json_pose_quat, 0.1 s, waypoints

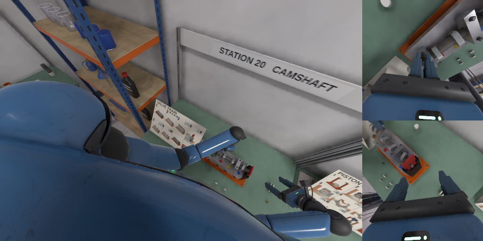R 368 -392 206, 45 45 -77, 71 -70 0, 80. L 453 -97 156, 0 0 -100, -87 -50 0, 12. Base. Camera 91 31 936, 46 24 -85, 46 -89 0
{"right": {"position": [0.368, -0.392, 0.206], "rotation": [0.130, -0.868, -0.362, -0.315], "gripper": 0.080}, "left": {"position": [0.453, -0.097, 0.156], "rotation": [0.001, 0.865, -0.502, 0.001], "gripper": 0.012}, "base": [0.000, 0.000, 0.000]}

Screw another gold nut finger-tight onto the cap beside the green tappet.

{"right": {"rotation": [0.133, -0.867, -0.362, -0.316]}, "left": {"position": [0.453, -0.097, 0.151], "rotation": [0.003, 0.865, -0.502, 0.004], "gripper": 0.000}, "base": [0.000, 0.000, 0.001]}
